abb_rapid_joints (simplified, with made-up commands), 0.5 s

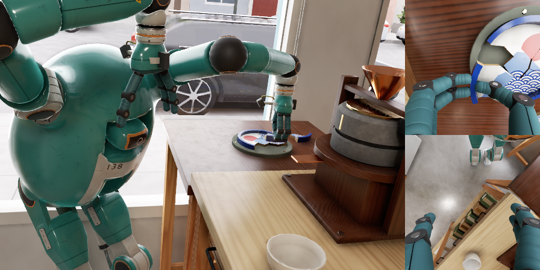R joints 151 75 -79 119 132 -98 -9, 345 -140 246, 0 0 -100, 0 100 0, 126, tips 0 -75 146, 12 74 147, -12 74 147. L joints 142 4 114 118 -103 -82 -138, 417 393 62, 5 -6 -100, -65 75 -8, 4, tips 0 12 129, 12 -9 130, -12 -9 130. Torso joints 380. Base. Camera 889 -731 513, -52 77 -36, 81 59 9
T_ROB_R: MoveAbsJ [150.7,74.5,-79.2,119.5,131.7,-98.0,-9.2], v10, fine, tool0;
T_ROB_R: g_MoveTo 126.1;
T_ROB_R: Set_thumb [0.0,-74.9,145.6];
T_ROB_R: Set_index [11.5,73.6,146.7];
T_ROB_R: Set_middle [-11.5,73.6,146.7];
T_ROB_L: MoveAbsJ [142.5,4.4,114.5,118.4,-102.9,-82.1,-138.1], v10, fine, tool0;
T_ROB_L: g_MoveTo 3.5;
T_ROB_L: Set_thumb [0.0,11.7,128.9];
T_ROB_L: Set_index [11.5,-8.9,130.3];
T_ROB_L: Set_middle [-11.5,-9.1,130.1];
Set_torso [380.1];
Set_base [0.0,0.0,0.0];

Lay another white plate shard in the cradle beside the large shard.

T_ROB_L: MoveAbsJ [142.5,2.4,116.2,125.7,-101.0,-80.4,-147.0], v80, fine, tool0;
T_ROB_L: g_MoveTo 0.0;
T_ROB_L: Set_thumb [0.0,4.7,124.8];
T_ROB_L: Set_index [11.5,-3.1,127.4];
T_ROB_L: Set_middle [-11.5,-3.0,127.0];
Set_base [-0.1,-0.1,0.0];
